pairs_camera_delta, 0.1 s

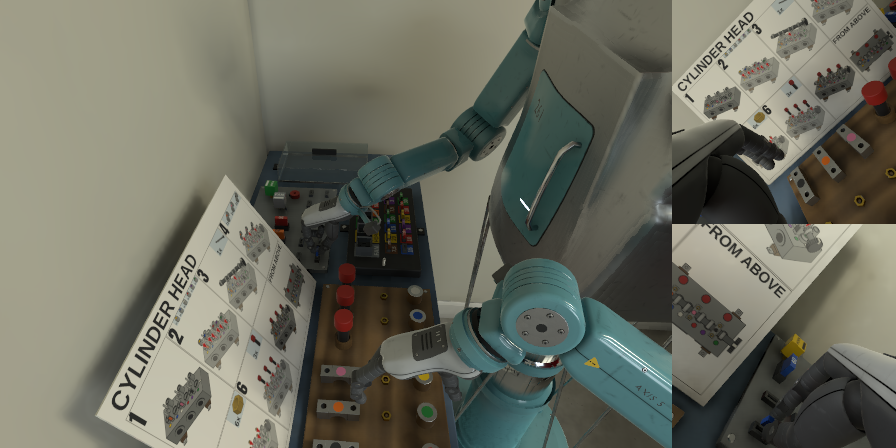R -40 52 893, -10 75 65, -98 -19 7, 0, tips 15 38 124, 17 53 126, 7 44 66. L 91 212 525, 3 77 64, 100 3 -8, 96, tips 15 12 123, 21 -106 124, 4 -106 125. Base. Camera 647, 0 -77 -64

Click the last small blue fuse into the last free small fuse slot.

R: position x=+0 y=+0 z=+0 rotation rx=+0.0 ry=+0.1 rz=+0.0 thumb thumb_x=+1 thumb_y=+9 thumb_z=-3 index index_x=+1 index_y=-9 index_z=-3 middle middle_x=+0 middle_y=+0 middle_z=-4 | L: position x=+0 y=+0 z=+0
